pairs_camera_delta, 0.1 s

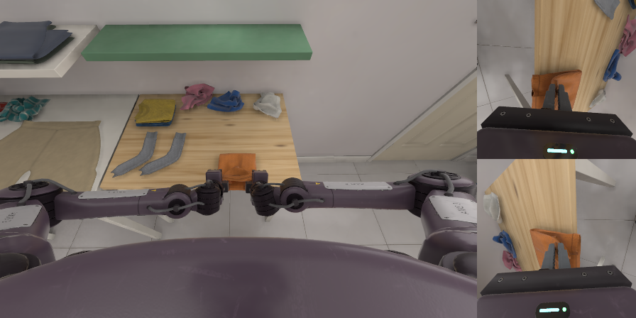R 65 81 677, -4 -14 99, -3 99 14, 6. L -75 79 678, 4 -14 99, -4 -99 -14, 6. Base. Head 0 58. Camera 680, 0 -53 -85

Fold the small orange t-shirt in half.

R: position x=-1 y=+15 z=+10 rotation rx=+1.9 ry=-0.1 rz=+0.0 grip=+1 | L: position x=+0 y=+15 z=+10 rotation rx=+1.9 ry=+0.1 rz=-0.1 grip=+1 | base forward=+0 left=+0 turn_left=+0.0
